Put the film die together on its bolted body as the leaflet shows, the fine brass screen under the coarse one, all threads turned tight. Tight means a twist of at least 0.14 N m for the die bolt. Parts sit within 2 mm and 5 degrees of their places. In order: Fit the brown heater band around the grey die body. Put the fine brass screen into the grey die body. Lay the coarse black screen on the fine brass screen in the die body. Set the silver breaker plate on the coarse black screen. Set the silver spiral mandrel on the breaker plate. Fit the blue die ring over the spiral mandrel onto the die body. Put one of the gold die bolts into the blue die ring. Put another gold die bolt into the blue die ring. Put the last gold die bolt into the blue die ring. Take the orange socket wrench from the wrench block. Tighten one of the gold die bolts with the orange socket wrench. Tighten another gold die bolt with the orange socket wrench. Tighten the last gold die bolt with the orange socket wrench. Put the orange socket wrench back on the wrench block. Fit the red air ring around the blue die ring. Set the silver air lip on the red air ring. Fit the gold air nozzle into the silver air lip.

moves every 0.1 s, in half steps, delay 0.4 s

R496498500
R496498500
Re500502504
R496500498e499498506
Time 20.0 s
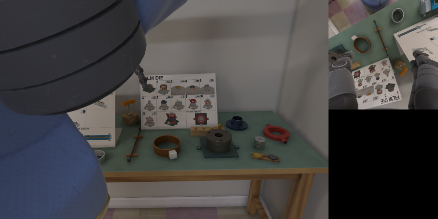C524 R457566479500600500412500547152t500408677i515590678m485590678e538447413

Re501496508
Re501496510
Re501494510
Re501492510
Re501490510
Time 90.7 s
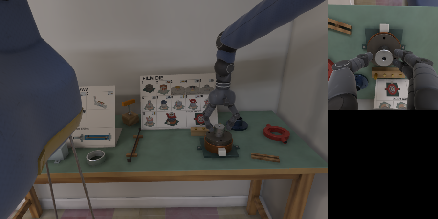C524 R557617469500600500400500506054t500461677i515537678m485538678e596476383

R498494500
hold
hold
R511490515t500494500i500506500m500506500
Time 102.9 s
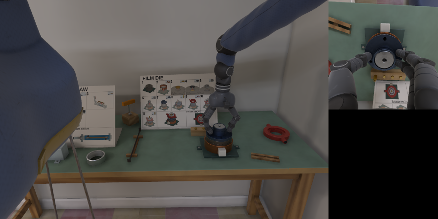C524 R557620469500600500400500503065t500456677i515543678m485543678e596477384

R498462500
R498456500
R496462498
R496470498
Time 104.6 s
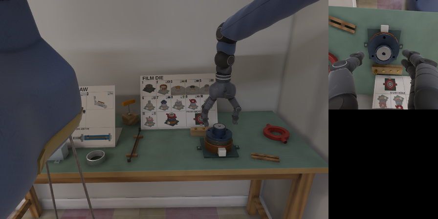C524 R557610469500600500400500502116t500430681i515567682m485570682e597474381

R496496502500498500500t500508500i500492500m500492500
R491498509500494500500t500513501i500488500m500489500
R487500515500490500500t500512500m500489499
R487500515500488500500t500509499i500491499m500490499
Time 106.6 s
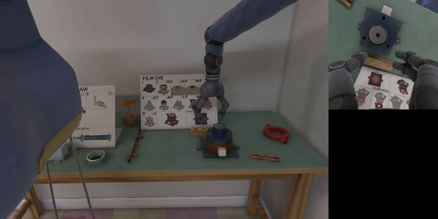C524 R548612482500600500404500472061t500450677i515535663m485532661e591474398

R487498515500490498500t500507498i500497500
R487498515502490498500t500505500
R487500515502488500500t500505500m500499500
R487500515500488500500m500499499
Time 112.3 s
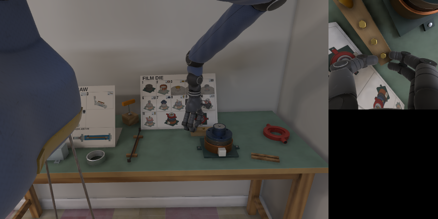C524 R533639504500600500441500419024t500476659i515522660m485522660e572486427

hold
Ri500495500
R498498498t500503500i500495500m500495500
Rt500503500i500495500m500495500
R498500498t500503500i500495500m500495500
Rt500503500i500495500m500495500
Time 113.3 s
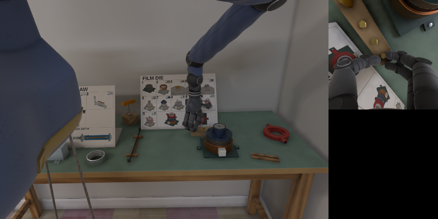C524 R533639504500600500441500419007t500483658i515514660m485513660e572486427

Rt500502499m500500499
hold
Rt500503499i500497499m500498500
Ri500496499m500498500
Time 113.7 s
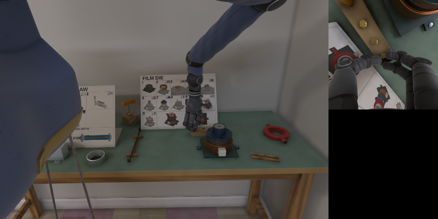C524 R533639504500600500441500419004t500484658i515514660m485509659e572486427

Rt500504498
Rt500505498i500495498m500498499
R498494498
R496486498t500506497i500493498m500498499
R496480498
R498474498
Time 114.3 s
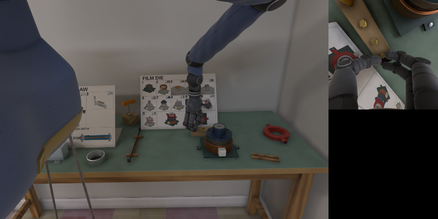C524 R533639504500600500441500419003t500485658i515513660m485507659e572486427

R498470498t500506497i500492496m500498500
R496470498
R496464498500490500500
R500450496500474500500
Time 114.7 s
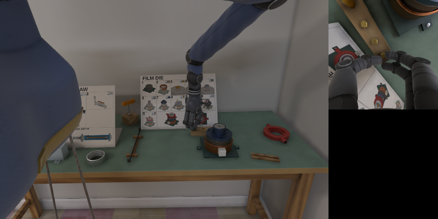C524 R533635504501600500441501419001t500485659i515513661m485506658e573484426

R506436480498456500500
R514426459498438500500
R521428442500426502500
R529440424500424502500e547482422
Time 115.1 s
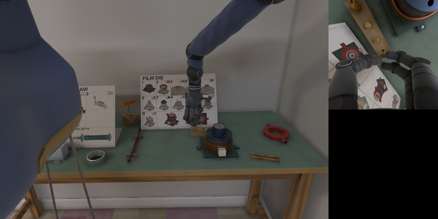C524 R533628504500600501449501414001t500486659i515513661m485504658e575479424

R532456412498424500500e552508408
R534470409498422500500e546506410
R536478409498422500500
R534482409498422500500i500491495e538504407
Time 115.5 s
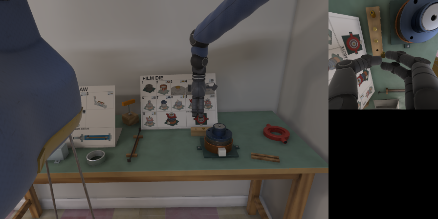C524 R538613492500600501498501400001t500486659i515513661m485504658e584470410

R534486407498422500500e537518399
R534488405498422500500e533512398
R531506420498434500500
R519534447498456500500
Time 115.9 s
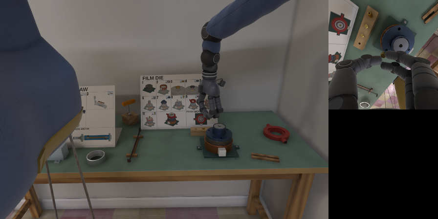C524 R547608472500600501555500416001t500486659i515513661m485504658e594470389

R506548474498476500500
R501542492
R498528498500498500500
hold
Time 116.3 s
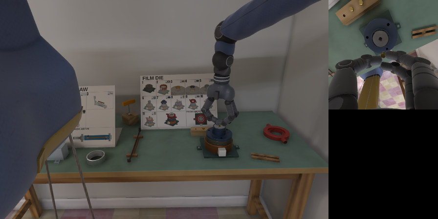C524 R554611456500600500587500451001t500486659i515513661m485504658e599473373

R498498496
hold
hold
R500498500
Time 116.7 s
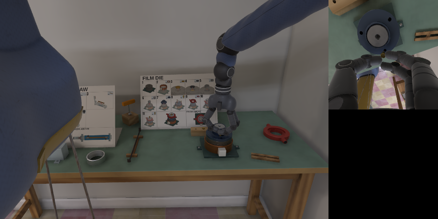C524 R554618455500600499589499455001t500486659i515513661m485504658e599475374

R504500502
R506500501
R504502498e503512490
R500504498e501520494
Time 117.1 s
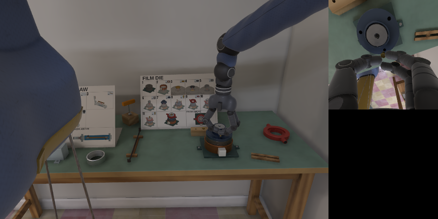C524 R554618454500600500589500455001t500486659i515513661m485504658e599476374

R498504498
R498502500
R496502498
R496500498
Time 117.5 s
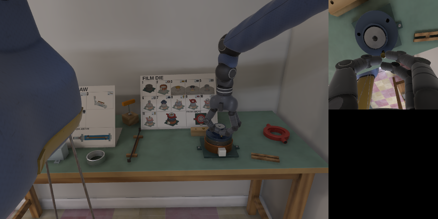C524 R556619455500600500589500455001t500486659i515513661m485504658e599476373

R498500498
hold
R498498500i500490494
R498500500
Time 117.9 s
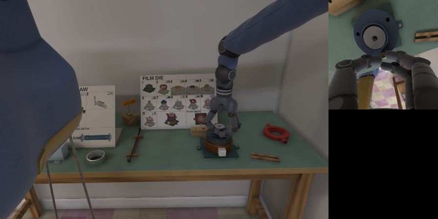C524 R555620455500600500589500455001t500486659i515513661m485504658e599478373

hold
hold
R496500498
R498504498
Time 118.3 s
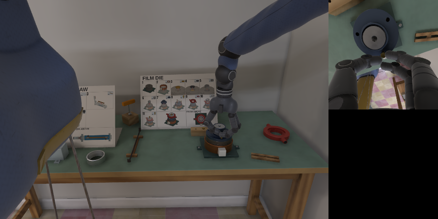C524 R556621455500600500589500455001t500486659i515513661m485504658e599479373

R498504500
R498504500
R496506498
R496506498
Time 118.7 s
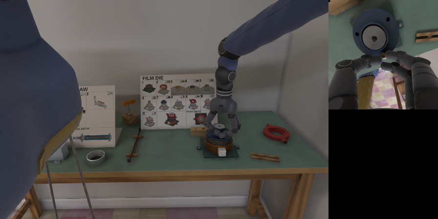C524 R556622455500600500589500455001t500486659i515513661m485504658e599479374

R498502498
R498496498
hold
hold
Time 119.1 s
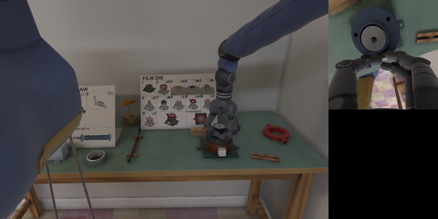C524 R556623455500600500589500455001t500485659i515513661m485504658e599479374

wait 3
Rt500504499i500494498
Rt500501500i500499500
Rt500499500i500501500m500501500
Rt500497499i500503499m500503500
Rt500495499i500505499m500505500
Rt500492500i500508500m500513501
Rt500494500m500514502
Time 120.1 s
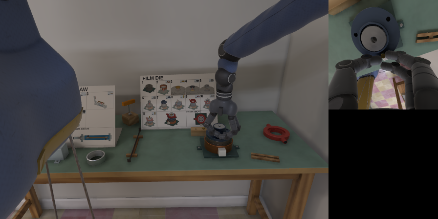C524 R556623455500600500589500455001t500485660i515513661m485504658e599479374

Ri500504500
Rm500506501
hold
hold
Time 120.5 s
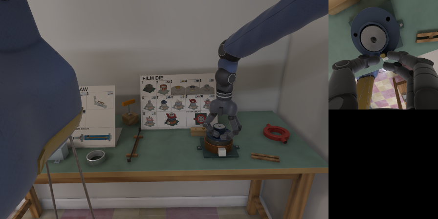C524 R556623455500600500589500455017t500478659i515520661m485515659e599479374

Rm500501500
R498490498
R496476498
R496466498
R498468500
R498476498
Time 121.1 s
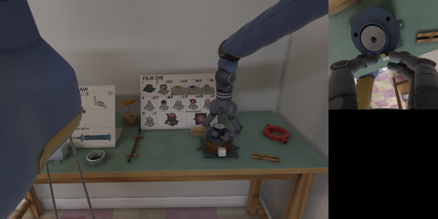C524 R556623455500600500589500455022t500477659i515521660m485521660e599479374

hold
hold
R498498500
hold
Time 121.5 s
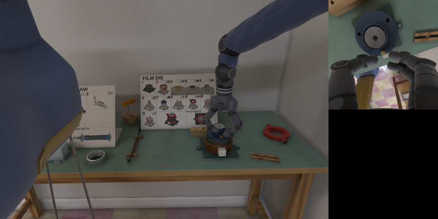C524 R556617455500600500589500455022t500477659i515521660m485521660e600478372

hold
R493482511500518500500t500499500i500501500m500501500
R490468527500536500500
R484466551500552500500
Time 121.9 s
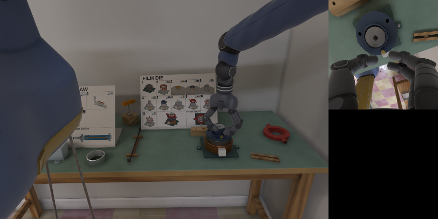C524 R556617455500600500589500455022t500477659i515521660m485521660e600478372

R480474573500564500500
R479484584500568498500e477498578
R477490584500570498500e473502582
R477494584500570498500e471508578
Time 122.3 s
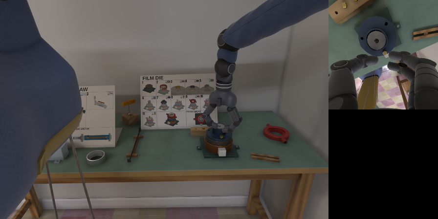C524 R554613459500600500580500439023t500476659i515522660m485522660e599477376

R477498582502570500500e469514576
R477506582502570498500e468518571
R477514580502570498500e463526575
R480534571500572498500e462536569
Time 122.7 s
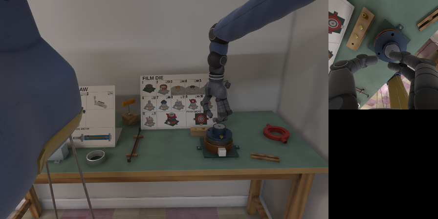C524 R550610478500600499538499408024t500476659i515522660m485522660e593477393

R483550561502570498500
R489560539502562498500
R492560519502554498500
R497546506504536500500
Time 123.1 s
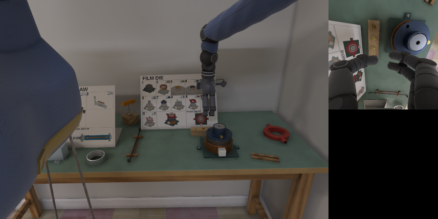C524 R545613496500600499485499401024t500476659i515522660m485522660e585482409

R498532498502516500500
R498514496
R496502500
hold
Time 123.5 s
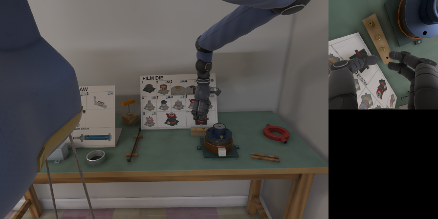C524 R543627504500600499444499417024t500476659i515522660m485522660e580491415

hold
hold
R498502498
R498506498
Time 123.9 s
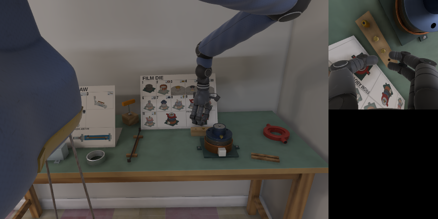C524 R543630504500600500441500419024t500476659i515522660m485522660e580493415

R498506498
R498506498
R498506498
R498506498
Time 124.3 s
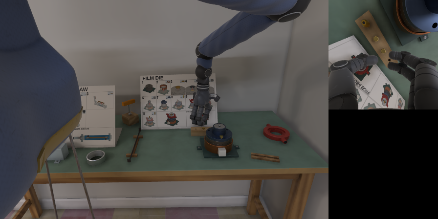C524 R543631504500600500441500419024t500476659i515522660m485522660e579493415

R498506498502498500500
R498508498
R498508498
R498506498
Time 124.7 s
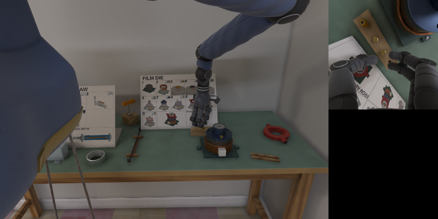C524 R543633504500600500441500419024t500476659i515522660m485522660e579494416

R498506498
R496506498
R496508498
R498508498e493504511
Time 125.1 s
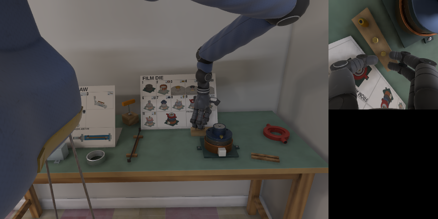C524 R543636504500600500442500419024t500476659i515522660m485522660e579496416

R498506498
R498506500
R498506500
R498496498
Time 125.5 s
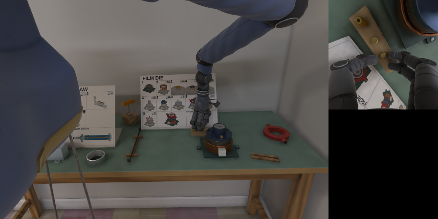C524 R543638504500600500442500419024t500476659i515522660m485522660e578496416

hold
hold
hold
hold
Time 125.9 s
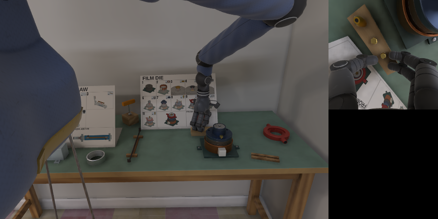C524 R543639504500600500442500419024t500476658i515522660m485522660e578497417

hold
Rt500506500i500495500m500495500
hold
R498498500i500495500
Rt500503500i500495500m500495500
Rt500503500i500495500m500495500
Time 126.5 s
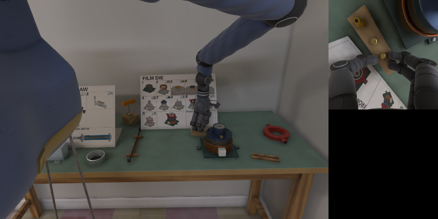C524 R543639504500600500442500419022t500477659i515522660m485522660e578496416

Ri500495500m500495500
R498500498t500503500i500495500m500495500
Rt500504500i500501500m500495500
R498498498t500499500i500501500m500495500
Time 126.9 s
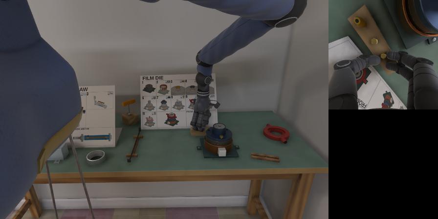C524 R543639504500600500442500419010t500482659i515515660m485515660e578497417

Rt500499500i500499500m500501500
Rt500501499i500496499m500500499
Rt500502499m500500499
Rt500503499
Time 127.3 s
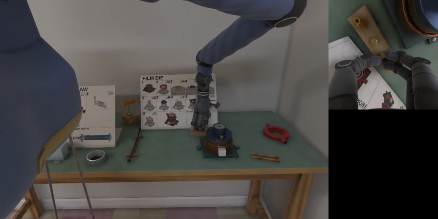C524 R543639504500600500442500419004t500485659i515514660m485509660e578497417

Ri500497499
Rt500504498m500498499
Ri500496498
Rt500505497i500495498m500498499
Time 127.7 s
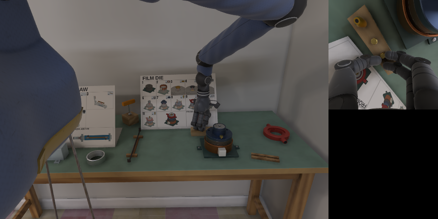C524 R543639504500600500442500419003t500485658i515513660m485508659e578497417

R498494498
R498488498
R496482498t500506497i500493497m500498499
R496476498
R498470498
R498468498
R500468496498508500500
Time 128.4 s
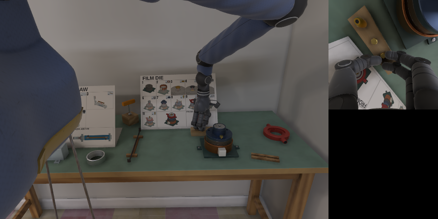C524 R543638504500600500442500419003t500485658i515513660m485507658e579496416

R507466489498530500500
R514462481500554498500
R521464472500570498500
R525466464500576500500e521498464
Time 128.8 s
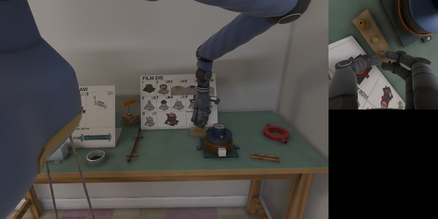C524 R543632503500600500441500419002t500485658i515513661m485506657e580493415

R525468464500578500500e521494462
R527468466500578500500e522496458
R527472464500578500500e519498462
R527472466500578500500
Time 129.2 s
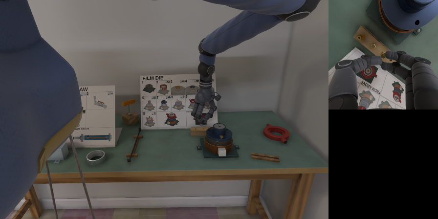C524 R547625499500600500413500451002t500485658i515513661m485506657e585492407

R527470466500578500500
R527472462498578500500
R527472462498578500500
R527474462500578500500
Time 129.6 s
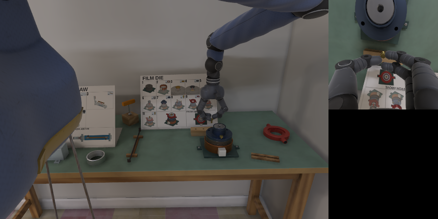C524 R554619492500600501400500508002t500485658i515513661m485506657e590490397

R527474464500578500500e516490457
R529474462500578500500
R529476462500578500500
R527488464498572500500
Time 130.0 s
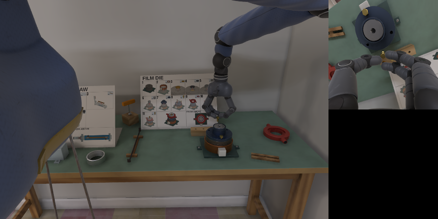C524 R560613484500600500422500563002t500485658i515513661m485506657e594490386

R518514475500554500500
R509538485500534500500
R503542492
R498532498
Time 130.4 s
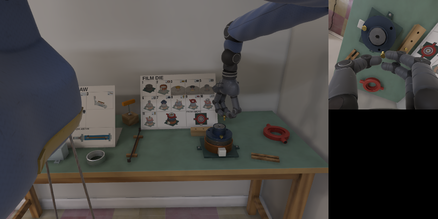C524 R568609476500600500471500596002t500485658i515513661m485506657e598488377

R498514500500500498500
hold
R496496496
hold
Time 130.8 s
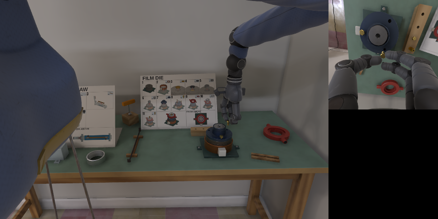C524 R570617474500600500492500600002t500485658i515513661m485506657e597492377

R496498500
R496498504i500492496
R493500507
R494502505
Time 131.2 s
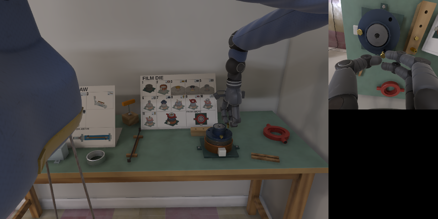C524 R570618473500600500492500600002t500485658i515513661m485506657e597492377

R496502502
R498502498
R498504496
hold
